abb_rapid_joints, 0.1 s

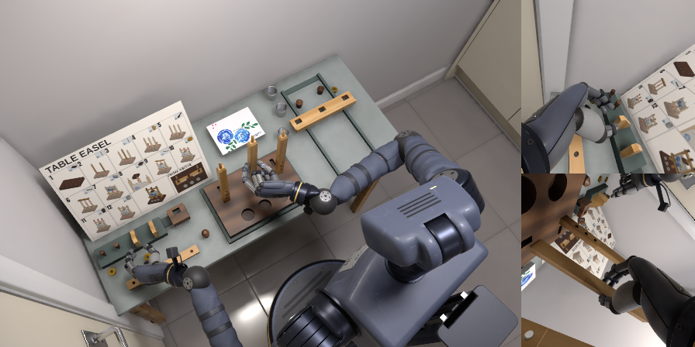R joints 37 32 -81 123 -44 -59 -6, 500 -11 200, 98 -19 -2, 19 98 0, 17, tips 15 31 124, 23 63 125, 6 63 125, -10 42 56, -22 41 51. L joints -5 28 -7 110 -23 -55 126, 557 375 85, 83 -18 -53, -21 -98 0, 26, tips 15 -27 124, 24 -67 125, 6 -67 125, -10 -40 66, -21 -39 60. Torso joints 674. Base. Camera 105 339 1405, 28 -27 -92, -67 -74 1
T_ROB_R: MoveAbsJ [36.7,32.2,-80.6,123.0,-43.9,-58.7,-6.3], vmax, fine, tool0;
T_ROB_R: g_MoveTo 16.6;
T_ROB_R: Set_thumb [15.2,31.2,124.3];
T_ROB_R: Set_index [23.4,63.0,124.9];
T_ROB_R: Set_middle [5.9,62.6,125.3];
T_ROB_R: Set_ring [-10.4,41.9,56.1];
T_ROB_R: Set_little [-21.8,41.2,50.7];
T_ROB_L: MoveAbsJ [-4.8,28.3,-6.5,109.6,-22.7,-55.5,126.4], vmax, fine, tool0;
T_ROB_L: g_MoveTo 25.8;
T_ROB_L: Set_thumb [14.9,-26.5,124.2];
T_ROB_L: Set_index [23.8,-67.5,125.2];
T_ROB_L: Set_middle [6.0,-67.1,125.5];
T_ROB_L: Set_ring [-9.8,-40.0,65.8];
T_ROB_L: Set_little [-21.4,-39.0,59.6];
Set_torso [674.2];
Set_base [0.0,0.0,0.0];

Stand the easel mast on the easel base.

T_ROB_R: MoveAbsJ [36.4,31.9,-80.7,122.8,-44.7,-59.0,-6.5], vmax, fine, tool0;
T_ROB_R: g_MoveTo 2.0;
T_ROB_R: Set_thumb [17.2,52.7,116.7];
T_ROB_R: Set_index [22.3,53.8,122.1];
T_ROB_R: Set_middle [5.4,52.0,120.6];
T_ROB_R: Set_ring [-10.6,42.1,55.8];
T_ROB_R: Set_little [-21.0,40.4,51.3];
T_ROB_L: MoveAbsJ [-4.3,28.0,-6.7,108.8,-22.9,-55.1,126.4], vmax, fine, tool0;
T_ROB_L: g_MoveTo 25.6;
T_ROB_L: Set_thumb [15.1,-26.7,124.2];
T_ROB_L: Set_index [23.8,-67.6,125.2];
T_ROB_L: Set_middle [6.8,-67.4,125.2];
T_ROB_L: Set_ring [-10.6,-40.1,66.3];
T_ROB_L: Set_little [-21.1,-39.0,60.3];
